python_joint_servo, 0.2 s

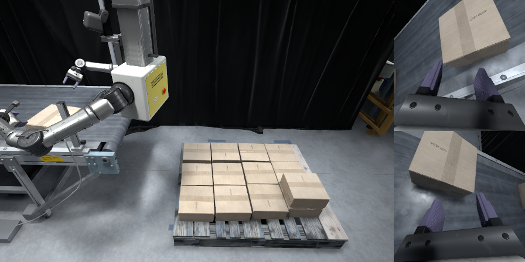R joints 67 30 -56 66 109 -69 75, 677 -137 931, 12 81 -57, 75 30 59, 60. L joints 62 50 -55 72 118 -68 69, 640 305 920, 23 -79 -57, -78 20 -59, 60. Torso joints 240. Base. Camera -590 1027 1621, 20 -77 -60, -96 -27 2
right.servo_j([1.173, 0.529, -0.982, 1.153, 1.903, -1.198, 1.313])
right.gripper.move(0.060)
left.servo_j([1.086, 0.866, -0.961, 1.263, 2.057, -1.190, 1.205])
left.gripper.move(0.060)
torso.move(0.240)
base.move(0.000, 0.000, 0.000)

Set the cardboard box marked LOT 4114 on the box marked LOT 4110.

right.servo_j([1.054, 0.517, -0.939, 1.130, 1.940, -1.075, 1.284])
left.servo_j([0.963, 0.855, -0.914, 1.236, 2.122, -1.062, 1.179])
